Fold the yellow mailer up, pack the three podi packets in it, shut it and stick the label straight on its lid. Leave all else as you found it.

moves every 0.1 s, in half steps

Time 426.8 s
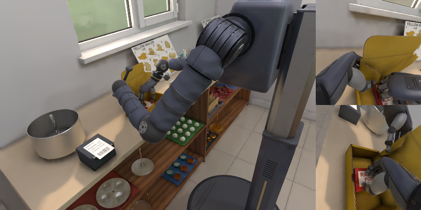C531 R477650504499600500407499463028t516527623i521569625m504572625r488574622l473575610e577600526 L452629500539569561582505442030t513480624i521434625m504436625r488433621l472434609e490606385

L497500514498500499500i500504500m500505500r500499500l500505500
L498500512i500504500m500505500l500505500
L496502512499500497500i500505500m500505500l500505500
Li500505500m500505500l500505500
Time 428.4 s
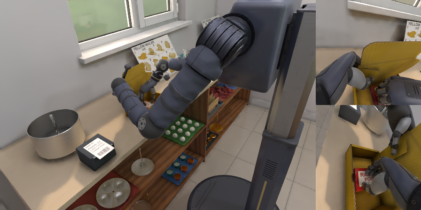C531 R477650504499600500407499463028t516527623i521569625m504572625r488574622l473575610e577600526 L451629503540569560582502443005t515469623i520449625m504449625r488434621l473448609e489605389

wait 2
Lt500493499i500505499m500505499
hold
L500502500l500501500
Lt500492498i500506498m501506497l499500500
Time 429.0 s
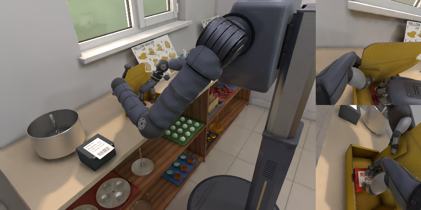C531 R477650504499600500407499463028t516527623i521569625m504572625r488574622l473575610e577600526 L451628503540569560582502443005t514470624i521450625m504450626r488434621l473449609e489605389

hold
Ll500501500
hold
R503512504 Lt500493499i499503499m500504499l501500500
R502494501t499494501i500504500m500501500l499501500 L497498496t500498500i500501500m500501500l500499500
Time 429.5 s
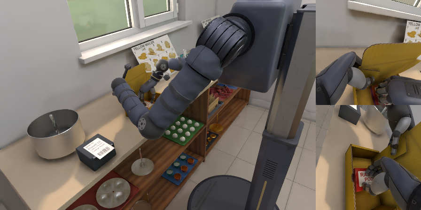C531 R477650504499600500407499463028t516527623i521569625m504572625r488574622l473575610e577600526 L451629503540569560582502443005t514471624i521451625m505450626r488434621l472449609e489605389

R504470500t499492501i500505500m500503500r500502500l499502500 L494494490t500501500i500499500m500499500r500499500
R519440499500492500500t500493500i500505500m500504500r500503500l500503500 L492490485t500502500i500498500m500498500r500497500l499497500
R541424500500488500500 L492488482t500503500i500494501m500496500r500496500l499496500
R566432508496496498500 L491486479t500503499i500494500m500495499r500495500l500495500
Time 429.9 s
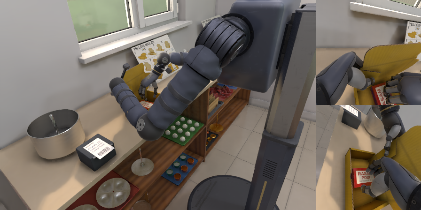C531 R481639504500600500409500459042t515518624i521575625m504576625r488576622l473578610e580597530 L450627500540569560582501443010t514474625i521451625m505448626r488431621l472446609e488604387

R576450523492508498500 L489484474t501510499i501479500m500482499r500488500l500485500
R564468541488520498500 L484482462t501513499i501474497m500484500r500488501l500481500
R546476557483528498500 L483480448t501513499i500478497m500488500r500493500e487480452
R535480562480532496500 L491484429500502500500t501506500i499492500m500493500r500500501l500491500
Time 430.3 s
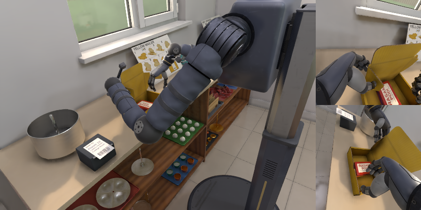C531 R495630512500600491404497471043t515517624i521576625m504576625r488576622l473578610e595596537 L447623492540569560582501443043t515487624i522426624m505431625r487419622l472428609e486602379

R532482563481532497500 L504490420499504502500t500498501i499501502r500505500
R533482561481530497500 L523500433493514508500t500492501i500504502r500506500
R534482564481530497500 L536504451488524514500t500491500r500506500
R530484566481530497500 L538506468487528516500t500493500
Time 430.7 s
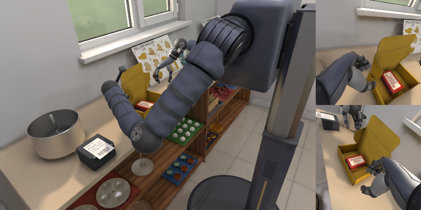C531 R501626523499598479400497492043t515517624i521576625m504576625r488576622l473578610e605595540 L450622478541573554578503437042t515484625i521427626m505428625r487424622l472425609e487597365

R522482564482530499500 L536506481486528517500
R511482560481530501500 L534506484486530517500
R496482557478528502500 L534504484487530516500
R481484556478526504500 L533504486487528516500
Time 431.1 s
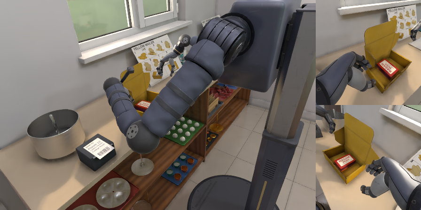C531 R505622536492594465401498516043t515517624i521576625m504576625r488576622l473578610e610593542 L457624472541583537562505421036t515479624i521427626m505428625r488427622l472425609e484594362

R468484555477526508500 L534506487486528517500
R457484554478526511500 L533506489486528517500
R452484551478524511500 L534506491486528517500
R450486550476524510500 L537508499488528518500
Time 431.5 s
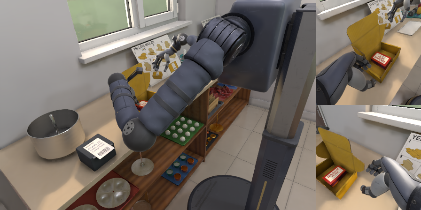C531 R495618549477584451407496537043t515517624i521576625m504576625r488576622l473578610e604594541 L466626469534592518540503409036t515479624i521427626m505428625r488427622l472425609e482591362

R447486551476526510500 L537508511490528519500
R444490549478526511500 L538510530492528519500
R439496545480524512500 L538514543494528519500
R430520519486516509500 L538516555495528522500
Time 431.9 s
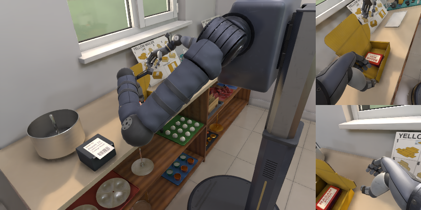C531 R484615559463573443415497552043t515517624i521576625m504576625r488576622l473578610e592593539 L473628472524597507522501403036t515479624i521427626m505428625r488427622l472425609e480593369

R428542495494506503500 L536516563497528523500
R452534488 L537516566499526522500
R482512495502502501500 L535520566499526522500
L518532564499522518500
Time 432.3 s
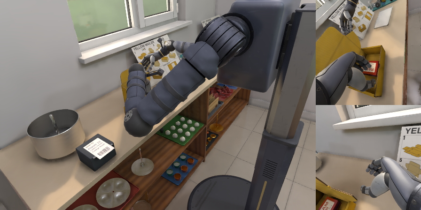C531 R471621559458569442418498557043t515517624i521576625m504576625r488576622l473578610e582593536 L481633488506600501499501400036t515479624i521427626m505428625r488427622l472425609e480596385

L496544562498514512500
L475554555499506506500
L464554546
L473534524
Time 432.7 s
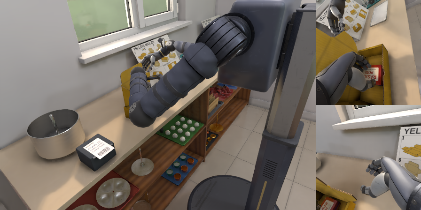C531 R472621559457569442418497557043t515517624i521576625m504576625r488576622l473578610e583593536 L477644500500600499492499400036t515479624i521427626m505428625r488427622l472425609e482598398

hold
hold
hold
hold
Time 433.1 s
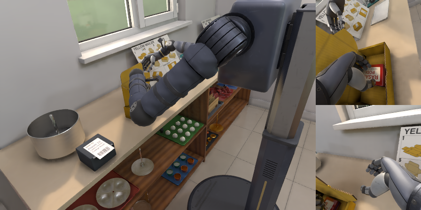C531 R472621559457569442418497557043t515517624i521576625m504576625r488576622l473578610e583593536 L476645501500600500492500400036t515479624i521427626m505428625r488427622l472425609e482598399

hold
hold
R501498498 L500500500
hold
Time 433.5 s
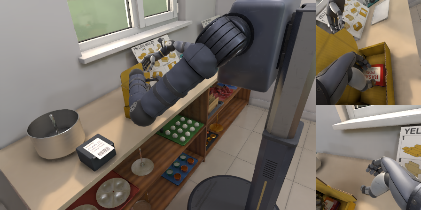C531 R472621559457569442418497557043t515517624i521576625m504576625r488576622l473578610e583593536 L475645501500600500492500400036t515479624i521427626m505428625r488427622l472425609e482598398

hold
hold
L497512496500496500500
R497502496 L495522493500494500500
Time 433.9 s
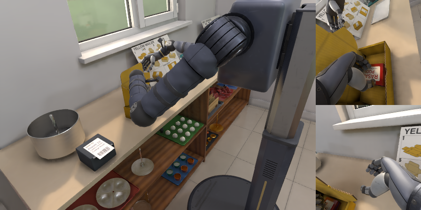C531 R472621559457569442418497557043t515517624i521576625m504576625r488576622l473578610e583593536 L475646501500600500493500400036t515479624i521427626m505428625r488427622l472425609e482598398

R489514483498498499500 L497524494
R481528467497496496500 L499518497
R477534463497496496500 L500516500
R478532465499496497500 L500514500
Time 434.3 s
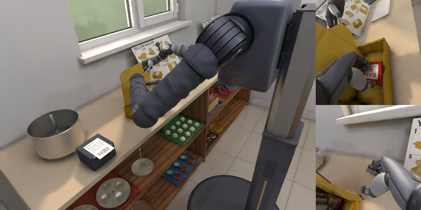C531 R468627552460569440416500555043t515517624i521576625m504576625r488576622l473578610e579594533 L475649500500600500495500400036t515479624i521428625m505428625r488427622l472425609e483599398

R488520480 L501516498
R496508495
Li499499500
hold
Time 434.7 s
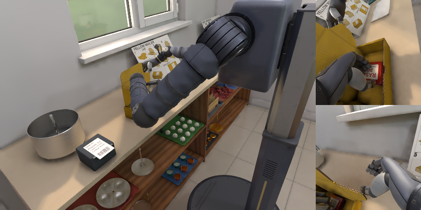C531 R467628550461570440416500554043t515517624i521576625m504576625r488576622l473578610e578594532 L475650500500600500495500400037t515480624i521428625m505428625r488427622l472425609e484599398

R501502498
R517502489505500507500e537518504
R537502482510500515500 Li500498500
R547502476511500517500 Lt500499500
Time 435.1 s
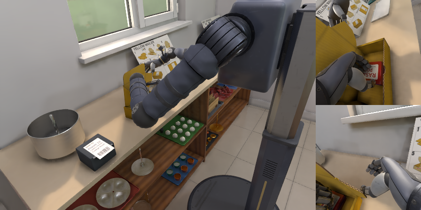C531 R472628547456570444416491554043t515518624i521576625m504576625r488576622l473578610e585598532 L475650500500600500495500400037t515479624i521428625m505428625r488427622l472425609e483599398

R547502473508500518500 Lm499500500
R539508466505500512500
R529512463
R516508461
